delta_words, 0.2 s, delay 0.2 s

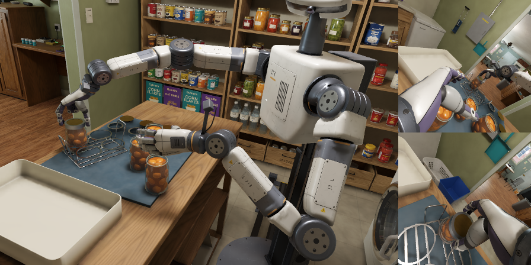R -433 488 976, 1 100 -1, -100 1 -2, 81, tips 15 -1 125, 24 95 125, 6 94 126, -10 40 66, -22 39 59. L -96 396 775, -47 26 85, 88 0 48, 95, tips 15 9 124, 21 -101 126, 4 -102 126, -13 -103 122, -28 -101 104. Base. Camera 623, 4 45 89, 100 -8 0

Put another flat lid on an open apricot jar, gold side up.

R right 2 up 16 away 3 close 4t500504500i500498501m500498499r500500500l501499500 L right 0 close 1t500500500i500499500m500500500r500500500l500500500 B500500500
